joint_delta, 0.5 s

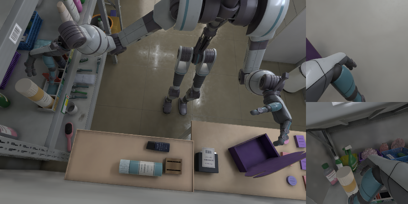R joints 5 45 53 120 11 -101 85, 387 -828 319, 66 -23 -72, -33 -94 0, 82, tips 21 7 153, 30 110 155, 6 109 155. L joints 14 18 -4 144 13 -52 108, 570 136 379, 61 -78 15, -79 -61 4, 119, tips 21 13 152, 30 -130 154, 6 -130 154. Torso joints 569. Base. Camera 760 -348 1045, -37 4 -93, -5 100 6

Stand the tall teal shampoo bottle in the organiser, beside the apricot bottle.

R471417519597638539403504t500498500i500502500m500502500 L500500500500499500500500t500500500 B500500500
